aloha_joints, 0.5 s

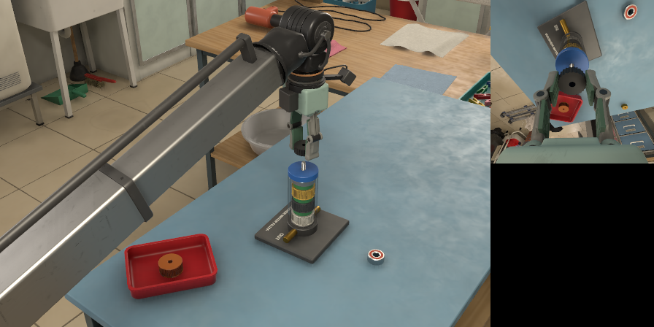R joints 6 108 282 282 0 -108 -168, 1017 -109 209, 0 0 -100, -32 -95 0, 36. Torso joints 449. Base. Camera 219 -646 788, 64 55 -54, 63 -77 -4
[0.112, 1.886, 0.282, 0.282, 0.001, -1.888, -2.926, 0.38, 0.449, 0.000, 0.000, 0.000]

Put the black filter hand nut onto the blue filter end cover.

[0.112, 1.870, 0.280, 0.280, 0.001, -1.873, -2.932, 0.29, 0.449, 0.000, 0.000, 0.000]
